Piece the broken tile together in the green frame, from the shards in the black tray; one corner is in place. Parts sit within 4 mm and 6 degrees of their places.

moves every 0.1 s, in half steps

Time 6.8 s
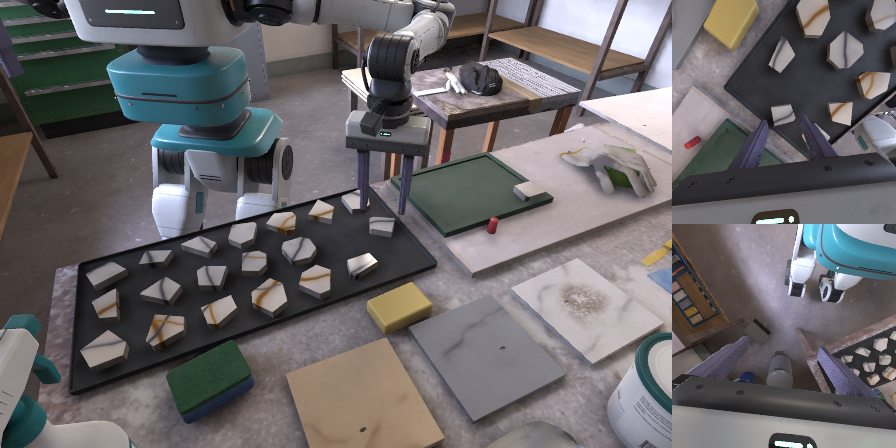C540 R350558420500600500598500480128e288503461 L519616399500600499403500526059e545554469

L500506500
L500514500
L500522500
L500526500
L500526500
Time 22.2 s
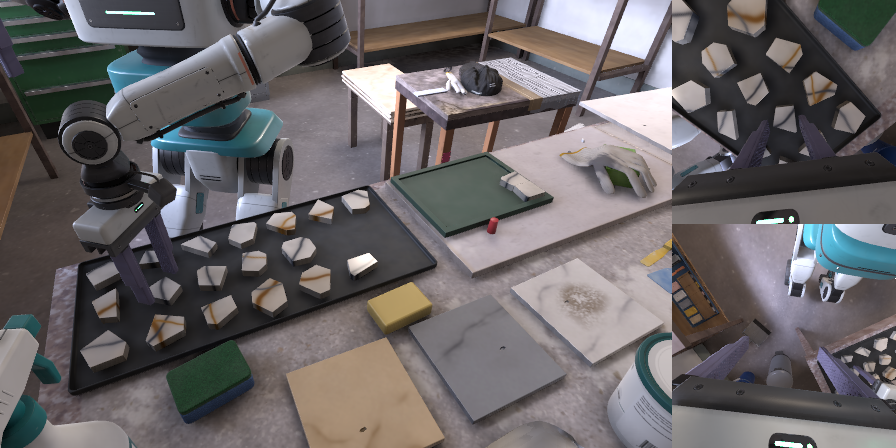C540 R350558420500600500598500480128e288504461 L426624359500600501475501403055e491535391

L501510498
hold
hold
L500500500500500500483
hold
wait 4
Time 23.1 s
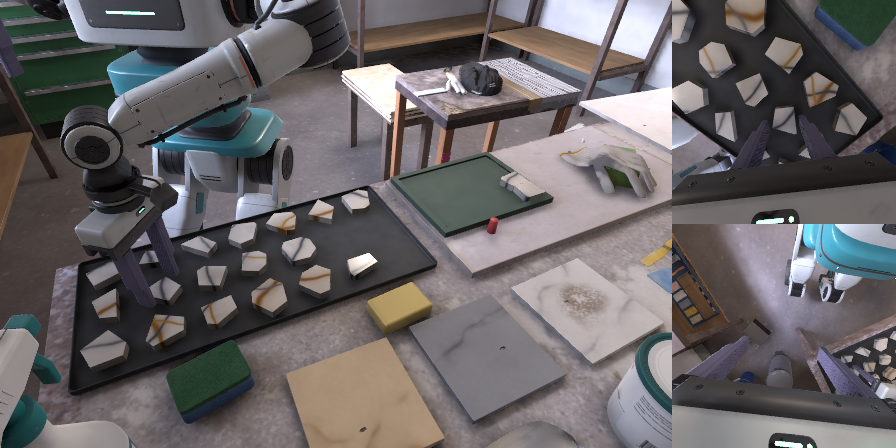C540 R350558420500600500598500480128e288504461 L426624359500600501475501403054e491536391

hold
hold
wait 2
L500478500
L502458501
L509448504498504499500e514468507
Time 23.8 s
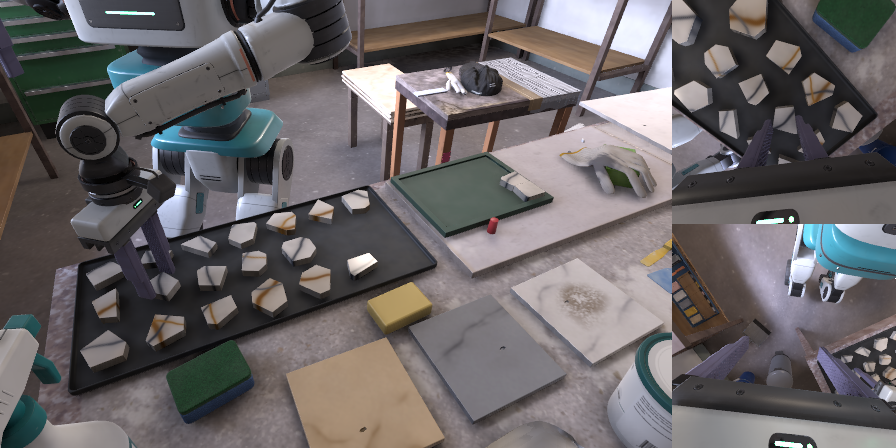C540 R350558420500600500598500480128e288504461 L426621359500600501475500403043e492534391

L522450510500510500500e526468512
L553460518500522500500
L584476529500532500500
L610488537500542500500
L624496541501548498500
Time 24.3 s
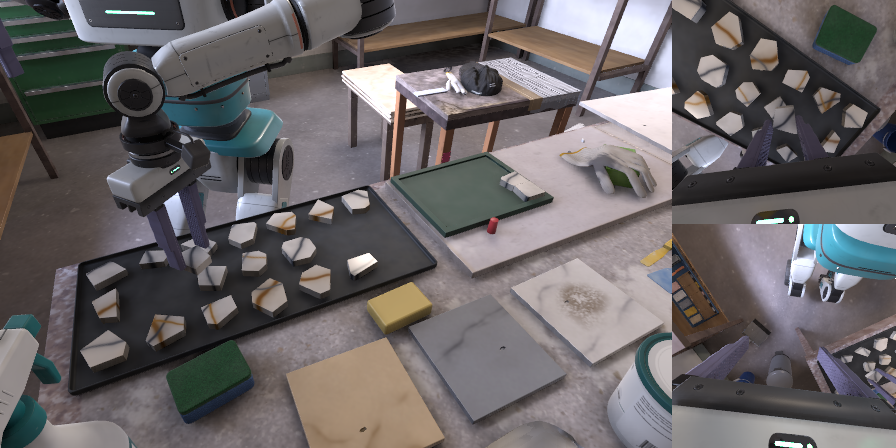C540 R349558420500600500598500480128e288503461 L440611364499600499457499410043e510529400

L629500544503550499500
L629500544501552498500
L629500547501552498500
L631500546501552498500
L629500544501552498500
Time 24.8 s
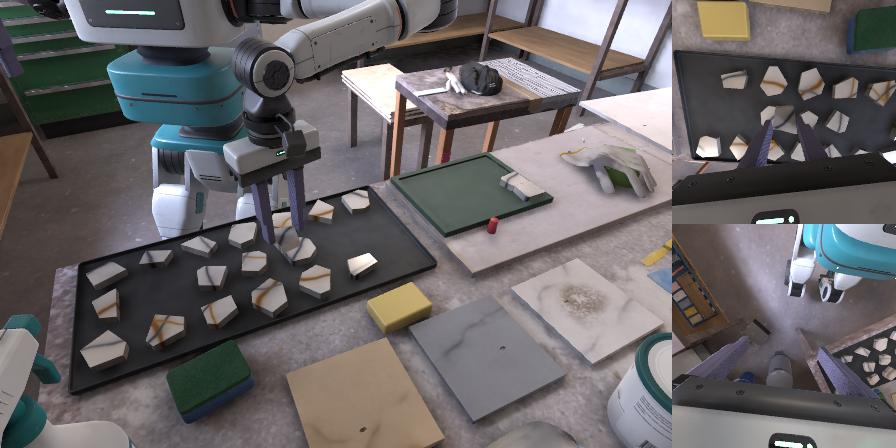C540 R350558420500600500598500480128e288503461 L479611377499600500417499445043e536535427

L629500544501552498500
L629500544501550498500
L632500544499550497500
L632500544499552497500e514534603
L629500544501552498500e506536593
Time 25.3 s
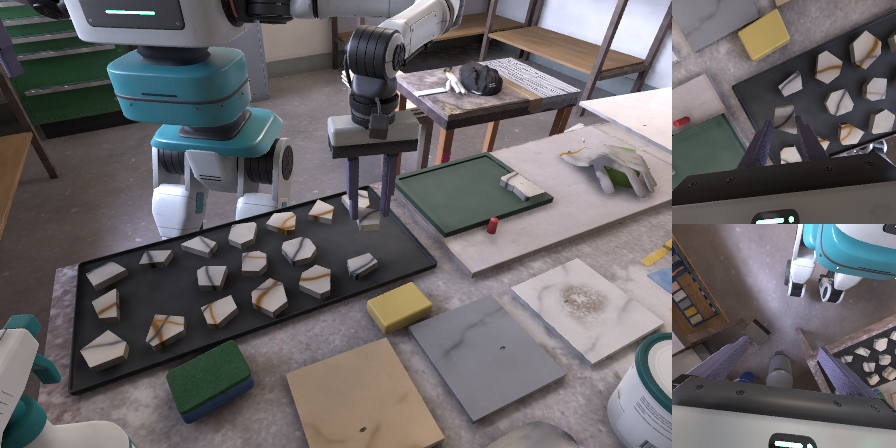C540 R350558420500600500598500480128e288503461 L515611389500600500401500490043e546544458

L629500544501552498500
L632500544501552498500
L632500544501552498500
L630500543499552497500e494510542
L630502543499552497500e495510530
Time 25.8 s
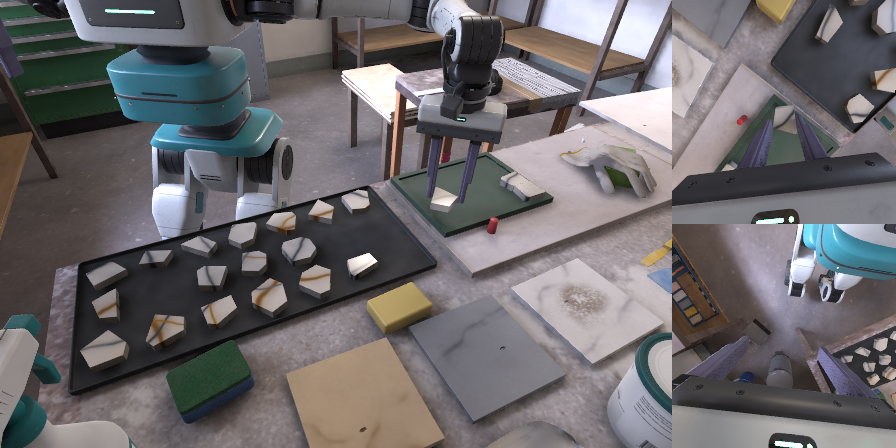C540 R350558420500600500598500480128e288503461 L550611401499600500407500538043e545549476

L627506541499552497500e497506515
L616508538501548498500
L603510532499540497500
L580510524499532497500
L557510516499524497500
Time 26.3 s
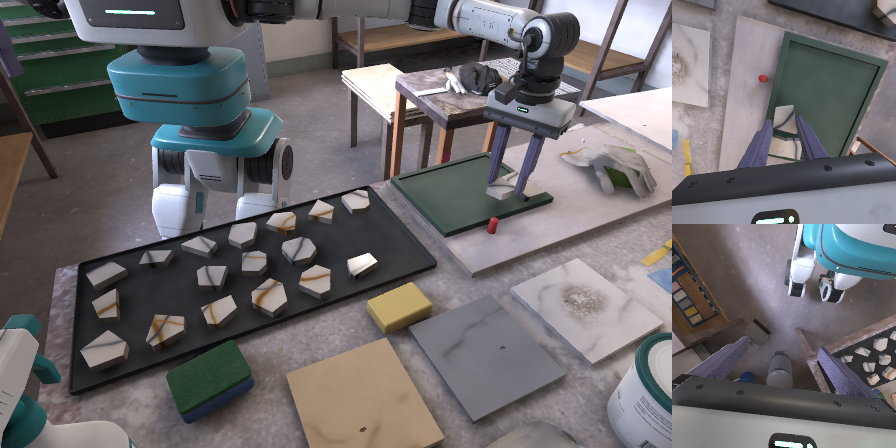C540 R350558420500600500598500480128e288503461 L578614411499600500428500569043e545548478

L534506506499514497500
L516504501
L506502499501502498500
hold
hold
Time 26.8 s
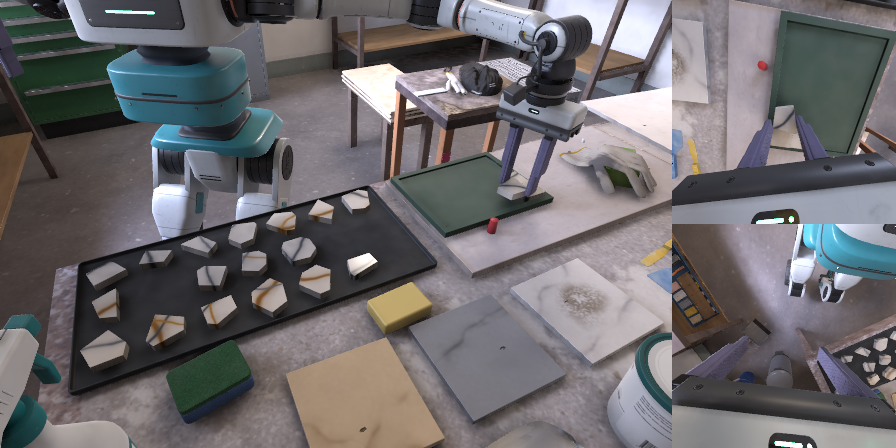C540 R350558420500600500598500480128e288503461 L584615412501600500435500576043e545547477

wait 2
L500502500
L500506500499498502500
L498508499e501510496
L498510499
L502510501
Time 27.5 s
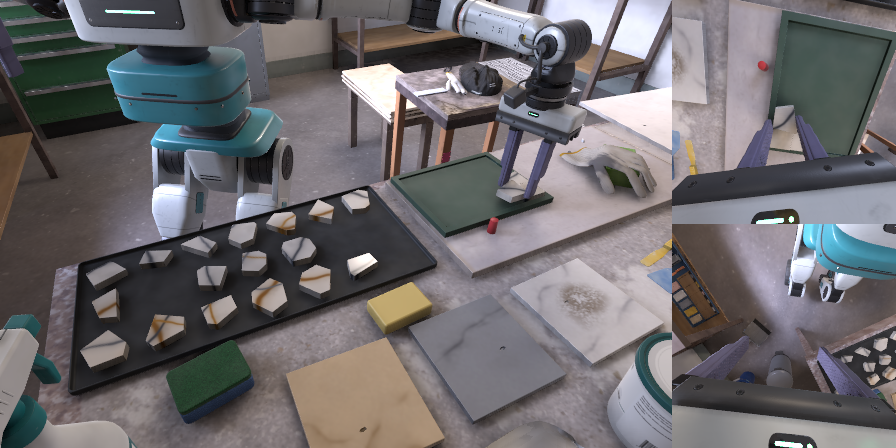C540 R350558420500600500598500480128e288503461 L584617412500600500434500575043e545549476

L503508502
L503506502
L503506499
L503504499
L501502498
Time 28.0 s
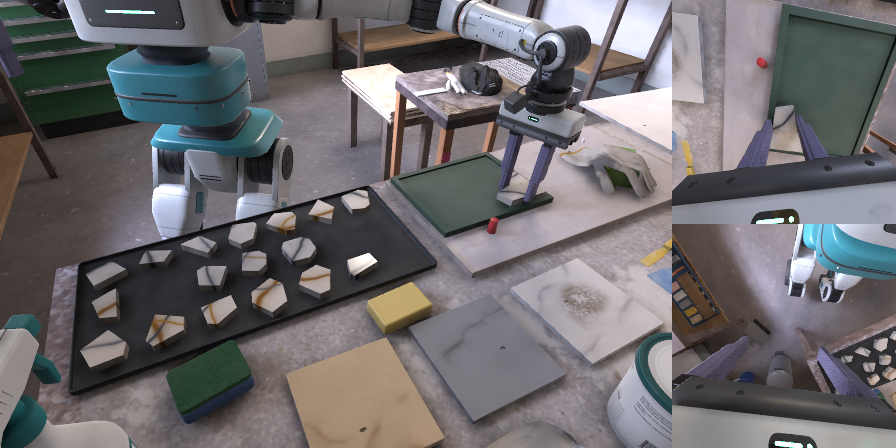C540 R350558420500600500598500480128e288503461 L585619412500600500434500575043e545549476

L500500500500500500510
L500500500500500500505
hold
hold
hold
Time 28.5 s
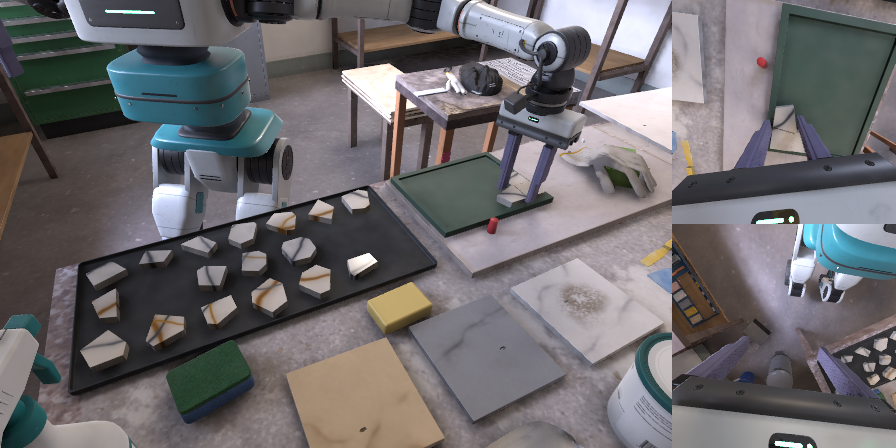C540 R350558420500600500598500480128e288503461 L585619412500600500434500575048e545549476

hold
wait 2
L500486500
L498472499
L492468494500496500500
L481470490503492499508
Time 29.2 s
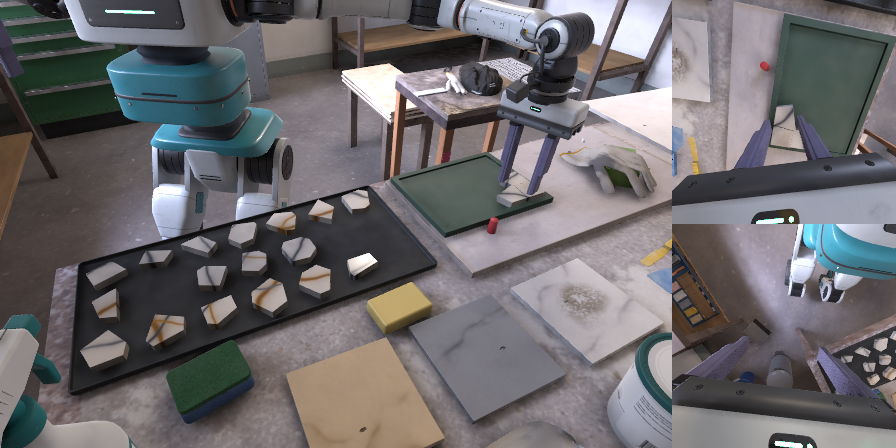C540 R350558420500600500598500480128e288503461 L584614412500600500433500574048e545548476

L454478475501484498500
L427486459500472500514e499504497
L404492449499464502500e502506487
L391496440499460502500e503502478
L386500437500458500500e504496464
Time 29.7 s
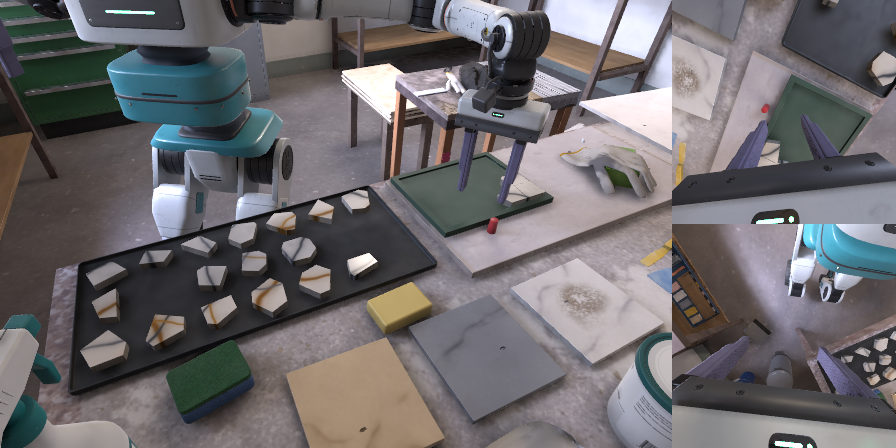C540 R350558420500600500598500480128e288503461 L560610399501600500414501551062e545548474

L384500436499456502500
L386502437499456502500
L387504439499456502500
L386506437499456502500
L389512439499458502500
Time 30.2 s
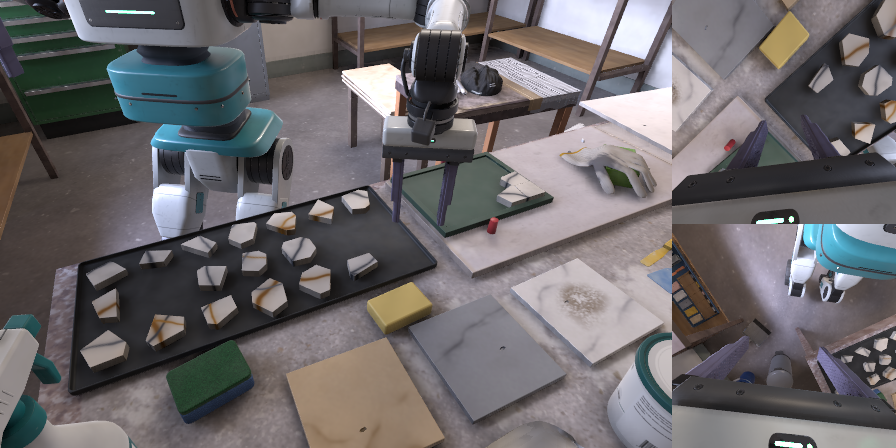C540 R350558420500600500598500480128e288503461 L529611382501600500401501512062e546543457

L398520444499462502500
L410524450499466502500
L432524462499472502500
L451522472499480502500
L472516484499490502500
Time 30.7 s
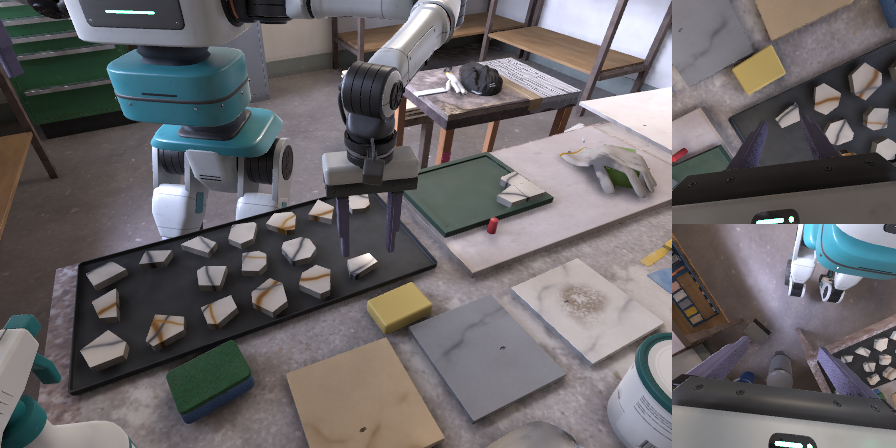C540 R350558420500600500598500480128e288503461 L509618371501600500401501487062e542539439

L487508494499496502500
L495502497
L498502499
hold
hold
hold
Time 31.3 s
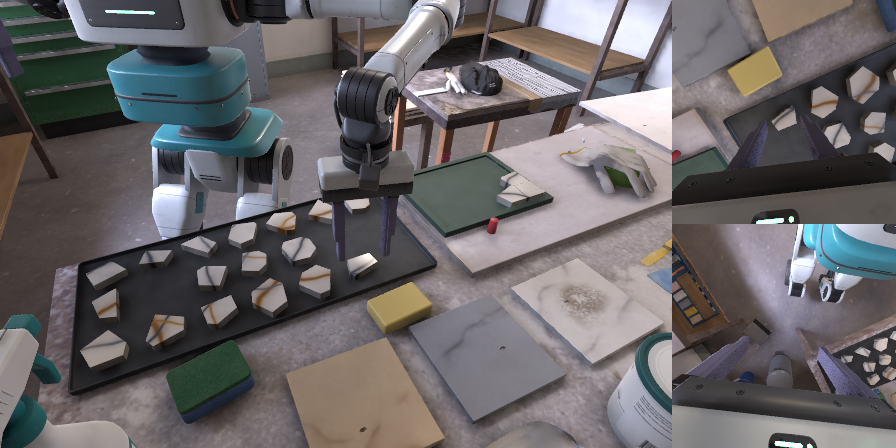C540 R350558420500600500598500480128e288503461 L508619371500600500401500486062e541539438

L500508500
L501518498
L501522498
L502522501
L500516500
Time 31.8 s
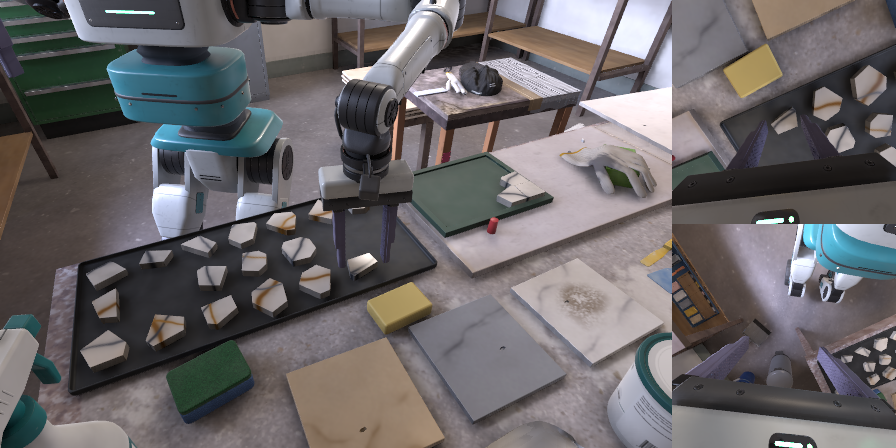C540 R350558420500600500598500480128e288503461 L508622371500600500401500486062e541539437

L500510500
hold
hold
L500500500500500500484
hold
hold
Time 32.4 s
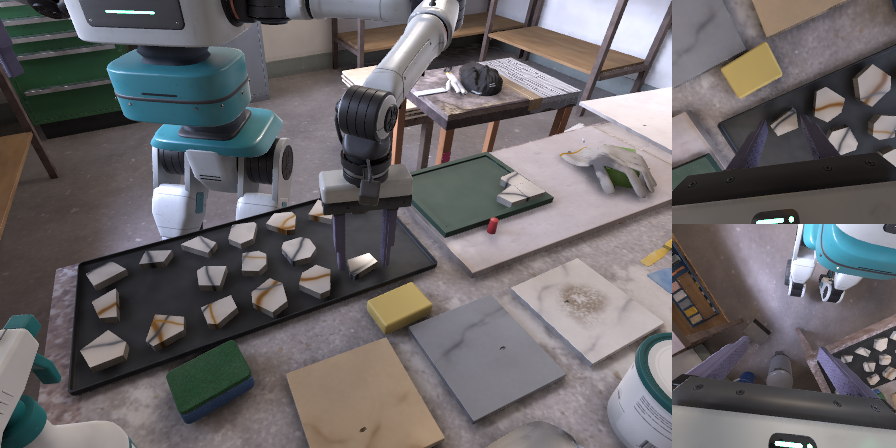C540 R350558420500600500598500480128e288503461 L508624371500600500401500486062e541539437

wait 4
L500500500500500500495
hold
hold
L500480500
L502458501
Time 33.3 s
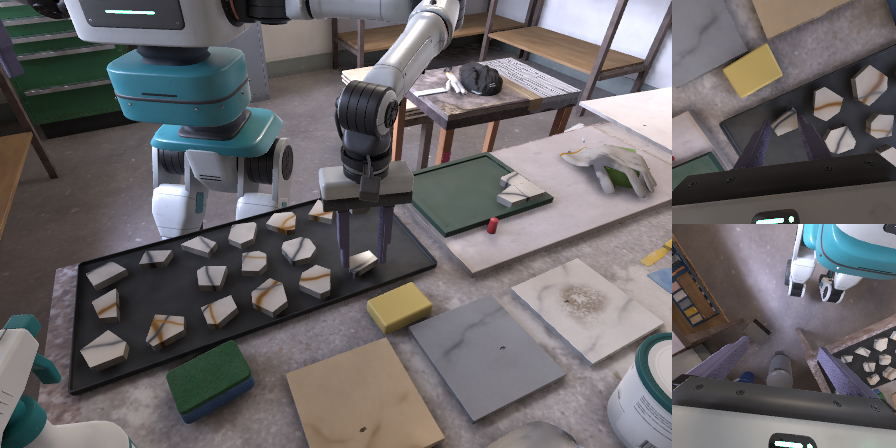C540 R350558420500600500598500480128e288503461 L509621371500600500401500486050e541539437

L507448504
L517450511
L542462530500498500500
L569474548
L589488561e516524588
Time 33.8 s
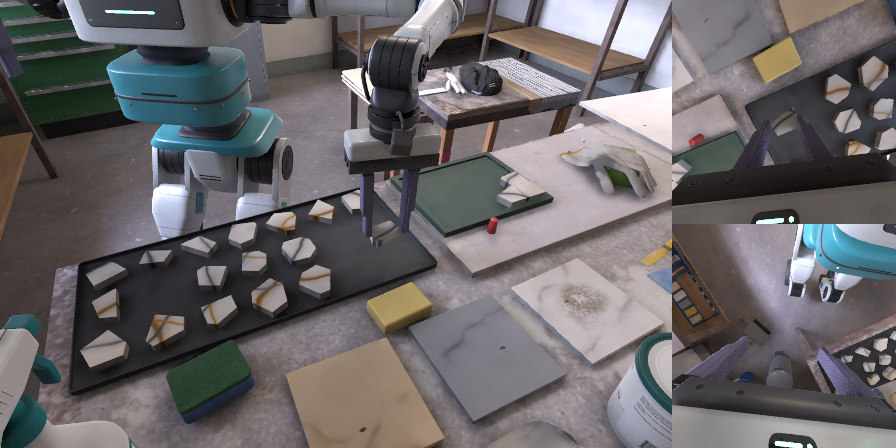C540 R350558420500600500598500480128e288503461 L520611379500600499401500485050e544540448

L601496569e510536593
L603500573503498499500e505534590
L603502573e499526581
L606502575501498498500e494524578
L606500572501498498500e492516567
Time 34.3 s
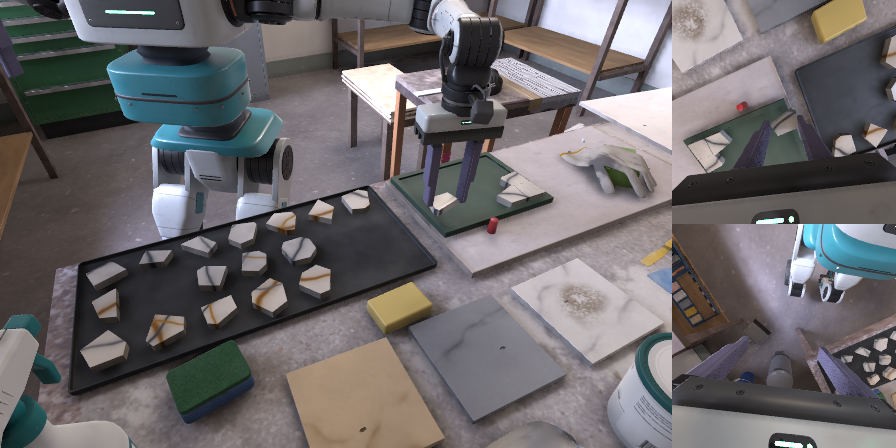C540 R350558420500600500598500480128e288503461 L549611398499600499401499483050e545549472

L604502571501498498500e491512554
L602506570e490510548
L594510565501498498500e491508535
L582512557
L562512544
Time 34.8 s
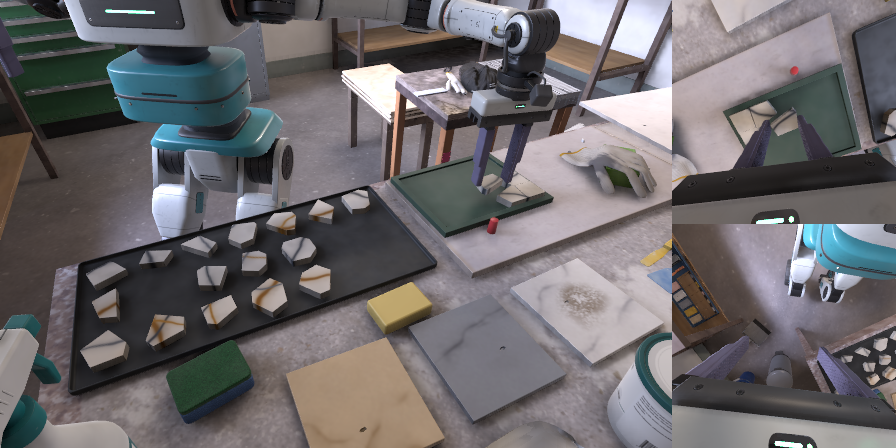C540 R350558420500600500598500480128e288503461 L572613414499600500402499482050e543551483

L544510531
L525506517
L512504508
L505502503
hold
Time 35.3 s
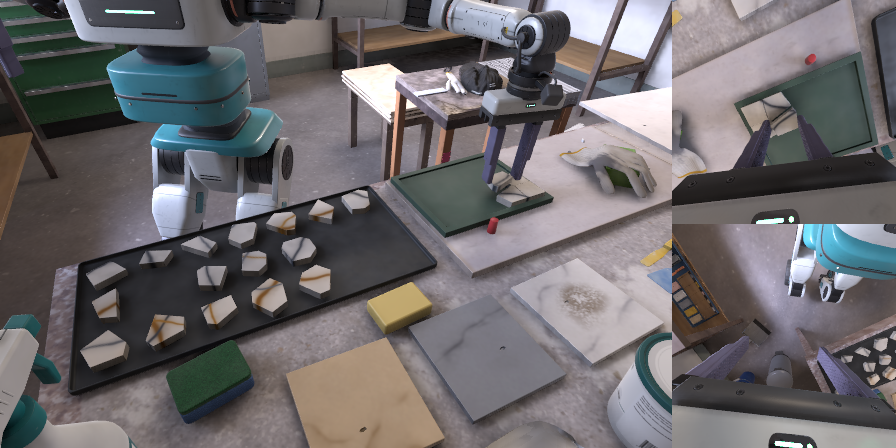C540 R350558420500600500598500480128e288503461 L579615419500600500402500482050e543551485

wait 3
L500502500
L500506500
L500510500
L500512500
L500510500
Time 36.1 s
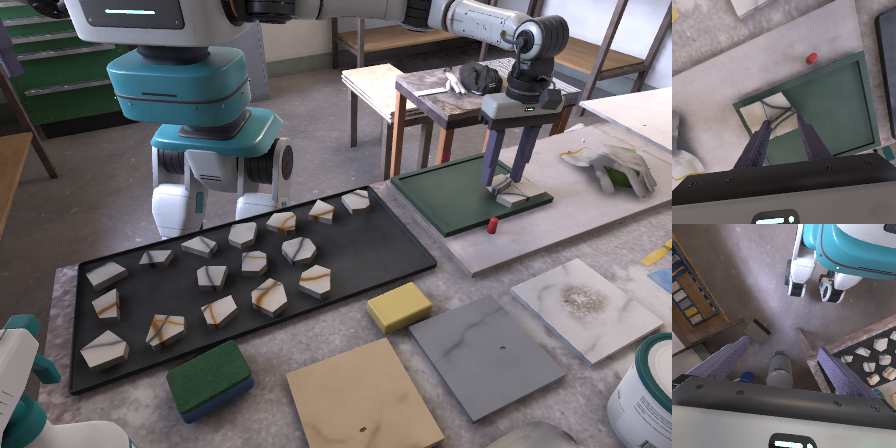C540 R350558420500600500598500480128e288503461 L579617419500600500402500482050e543551485

L503508499
L503508499
L501508498
L501506498500500500510
L500502500500500500505
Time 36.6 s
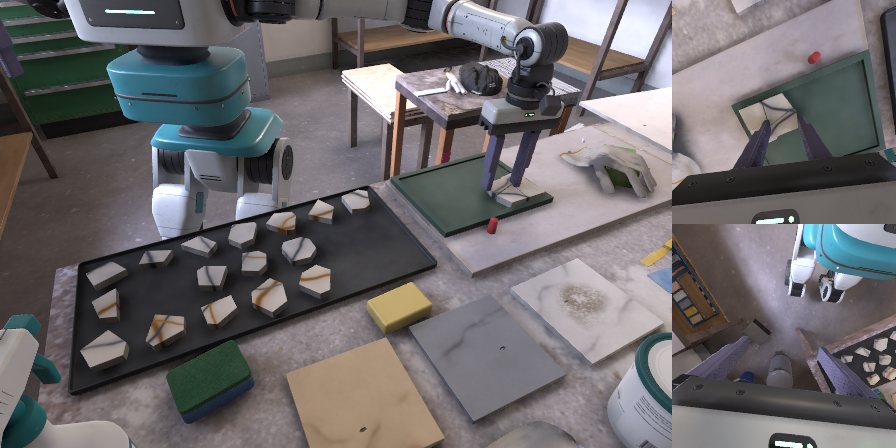C540 R350558420500600500598500480128e288503461 L580619419500600500402500482050e543551485

L500500500
hold
hold
hold
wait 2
L500486500e499504502
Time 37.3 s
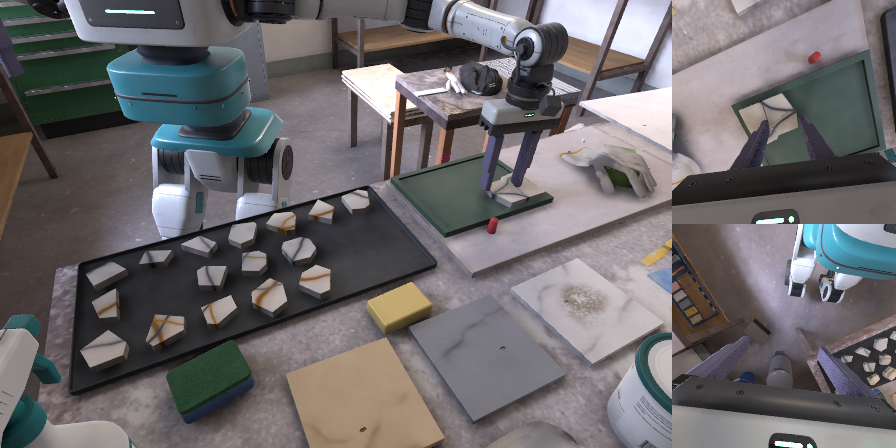C540 R350558420500600500598500480128e288503461 L580619419500600500402500482055e543551485

L498472499e499502502
L492468494500502500500e500498500
L481470490500508500504e501496498
L451476472500520500500e502500494
L422484455500532500507
